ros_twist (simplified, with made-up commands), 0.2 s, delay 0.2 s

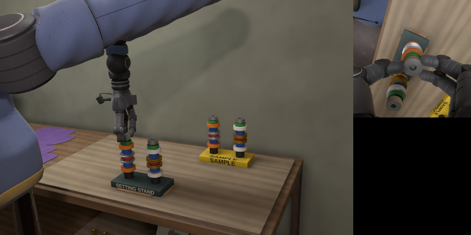R 550 -175 185, 0 0 -100, 96 27 0, 26, tips 0 -25 158, 15 23 160, -15 23 160. Base. Camera -484 -818 612, 88 38 -29, 38 -92 -5

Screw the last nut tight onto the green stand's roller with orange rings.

twist: {linear: {x: -0.002, y: 0.001, z: 0.000}, angular: {x: 0.01, y: 0.00, z: 0.33}}
gripper: {position: 0.030}
thumb: {thumb_x: 0.000, thumb_y: -0.023, thumb_z: 0.005}
index: {index_x: 0.000, index_y: 0.021, index_z: 0.005}
middle: {middle_x: 0.000, middle_y: 0.021, middle_z: 0.005}
cmd_vel: {linear: {x: 0.000, y: 0.000}, angular: {z: 0.00}}
